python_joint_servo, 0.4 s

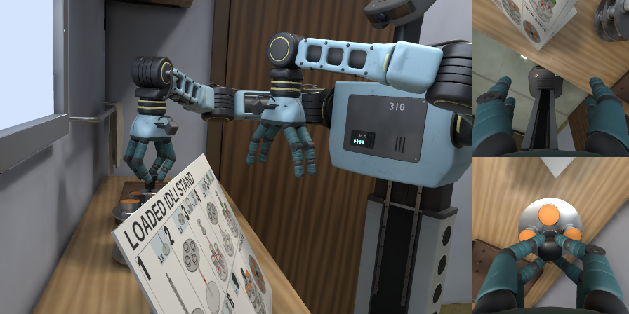R joints 84 42 -70 71 -100 104 -153, 570 -286 190, 0 0 -100, 100 2 0, 11, tips 19 -14 129, 19 14 130, -19 12 129, -19 -13 129. L joints 104 6 -85 87 -76 97 -8, 408 -58 246, 0 0 -100, 0 -100 0, 112, tips 19 66 131, 19 -66 131, -19 -66 131, -19 66 131. Torso joints 667. Base. Camera 1002 455 386, -67 -72 -17, -74 67 7
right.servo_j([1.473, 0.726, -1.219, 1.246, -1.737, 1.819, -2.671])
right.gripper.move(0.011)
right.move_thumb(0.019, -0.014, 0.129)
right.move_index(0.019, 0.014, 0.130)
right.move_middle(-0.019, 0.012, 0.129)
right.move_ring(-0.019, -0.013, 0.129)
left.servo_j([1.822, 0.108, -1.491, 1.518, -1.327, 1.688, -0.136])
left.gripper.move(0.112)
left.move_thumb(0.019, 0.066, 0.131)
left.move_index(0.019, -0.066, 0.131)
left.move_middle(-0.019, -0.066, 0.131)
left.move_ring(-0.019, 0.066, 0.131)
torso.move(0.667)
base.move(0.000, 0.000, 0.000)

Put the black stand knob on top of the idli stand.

right.servo_j([1.445, 0.726, -1.195, 1.249, -1.754, 1.815, -1.986])
right.gripper.move(0.000)
right.move_thumb(0.018, -0.005, 0.126)
right.move_index(0.020, -0.004, 0.122)
right.move_middle(-0.018, -0.001, 0.124)
right.move_ring(-0.018, 0.002, 0.122)
left.servo_j([1.821, 0.108, -1.492, 1.516, -1.327, 1.688, -0.139])
